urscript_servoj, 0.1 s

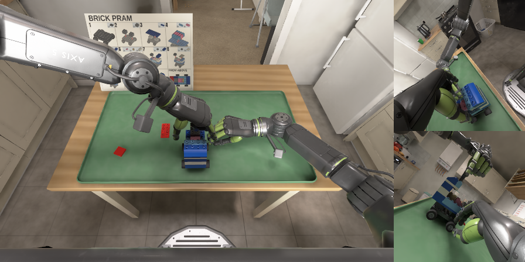R joints 33 36 -51 77 134 -62 -98, 433 -61 44, -2 70 -72, -3 72 70, 12, tips 15 33 125, 24 60 125, 6 61 126, -10 40 66, -21 39 59. L joints 118 27 -128 116 -54 24 149, 367 4 175, 0 0 -100, 1 100 0, 61, tips 14 4 125, 15 -100 125, 6 -43 74, -10 -40 66, -22 -39 59. Torso joints 456. Base. Head 0 55. Camera 95 -1 594, 57 0 -82, 0 -100 0
servoj([0.5832, 0.6356, -0.8891, 1.3447, 2.3461, -1.0814, -1.7064]) # right
rq_move(223) # right
set_thumb([0.015, 0.033, 0.125]) # right
set_index([0.024, 0.060, 0.125]) # right
set_middle([0.006, 0.061, 0.126]) # right
set_ring([-0.010, 0.040, 0.066]) # right
set_little([-0.021, 0.039, 0.059]) # right
servoj([2.0548, 0.4749, -2.2301, 2.0176, -0.9429, 0.4240, 2.5928]) # left
rq_move(94) # left
set_thumb([0.014, 0.004, 0.125]) # left
set_index([0.015, -0.100, 0.125]) # left
set_middle([0.006, -0.043, 0.074]) # left
set_ring([-0.010, -0.040, 0.066]) # left
set_little([-0.022, -0.039, 0.059]) # left
set_torso([0.456])
set_base([0.000, 0.000, 0.0000])
set_head([-0.0002, 0.9613])

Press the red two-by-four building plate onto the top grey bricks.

rq_move(224) # right
set_thumb([0.015, 0.033, 0.124]) # right
set_middle([0.006, 0.061, 0.125]) # right
set_ring([-0.010, 0.041, 0.066]) # right
set_little([-0.021, 0.039, 0.060]) # right
rq_move(73) # left
set_thumb([0.015, 0.011, 0.123]) # left
set_index([0.016, -0.105, 0.124]) # left
set_little([-0.021, -0.040, 0.059]) # left
set_base([0.000, 0.000, 0.0001])
set_head([0.0023, 0.9601])
